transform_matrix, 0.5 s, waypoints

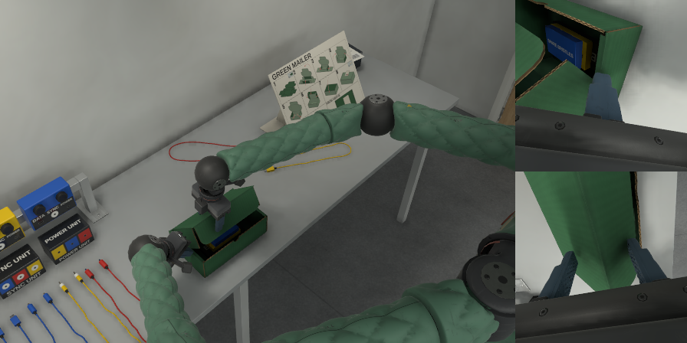R 778 381 162, 14 0 -99, -99 0 -14, 65. L 780 469 85, 15 -65 -75, 8 76 -64, 0. Base. Camera -3 925 1296, 52 -48 -71, -68 -73 0
right matrix: 0.001 -0.989 0.145 0.778 -1.000 -0.001 -0.003 0.381 0.004 -0.145 -0.989 0.162; gripper: 0.065
left matrix: -0.986 0.077 0.147 0.780 -0.037 0.761 -0.647 0.469 -0.161 -0.644 -0.748 0.085; gripper: 0.000
base: 0.000 0.000 0.000

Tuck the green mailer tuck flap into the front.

right matrix: 0.000 -0.968 0.253 0.774 -1.000 0.000 -0.002 0.381 0.002 -0.253 -0.968 0.130
left matrix: -0.986 0.076 0.148 0.779 -0.037 0.766 -0.642 0.469 -0.162 -0.638 -0.753 0.081
